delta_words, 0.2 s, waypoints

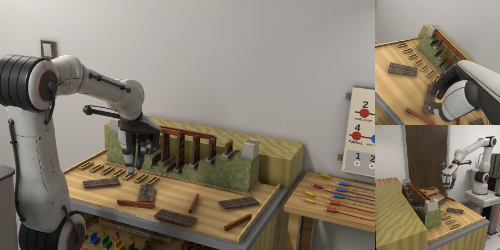R -145 601 1471, 1 100 1, 20 -2 98, 17, tips 22 47 177, 34 86 178, 9 86 178, -14 57 94, -31 55 84. Base. Camera 1597, 1 30 95, 100 -3 0

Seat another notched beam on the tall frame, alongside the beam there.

R left 22 down 71 near 20 tipnear 1 ccw 2 tipleft 1t500500500m500501500l500500500 B500500500
